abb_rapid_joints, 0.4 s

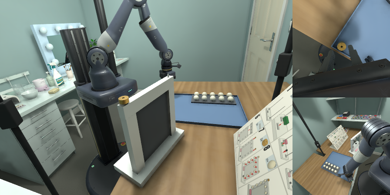R joints -58 49 101 0 29 -17, 267 339 63, 0 0 -100, 97 -26 0, 38. Torso joints 580. Base. Camera 843 -413 454, -66 62 -43, 72 68 -12
MoveAbsJ [-58.5,49.4,101.3,0.1,29.1,-16.6], vmax, fine, tool0;
g_MoveTo 37.9;
Set_torso [579.7];
Set_base [0.0,0.0,0.0];

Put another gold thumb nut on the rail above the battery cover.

MoveAbsJ [-58.3,52.7,100.9,0.2,26.2,-16.2], vmax, fine, tool0;
Set_base [0.1,0.0,0.0];
